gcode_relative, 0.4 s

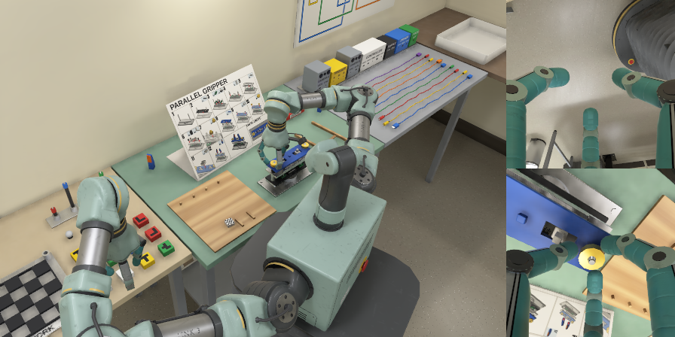R 367 -362 122, 0 0 -100, 24 97 -1, 32, tips 0 -23 146, 24 6 146, -17 16 146. L 353 321 298, 0 0 -100, 0 -100 0, 50, tips 0 33 147, 29 -16 147, -29 -17 146. Base. Camera -174 647 1130, 39 -63 -67, -84 -55 3

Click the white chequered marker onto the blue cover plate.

T1 G91 G1 X0.8 Y4.9 Z13.9 A0.0 B0.0 C5.5 S40.6
T1 M100 (thumb) 0.0 -4.2 0.8
T1 M100 (index) 0.0 4.4 1.1
T1 M100 (middle) -3.9 0.2 1.1
T2 G91 G1 X-0.1 Y0.3 Z-0.1 A0.0 B0.0 C0.0 S50.5
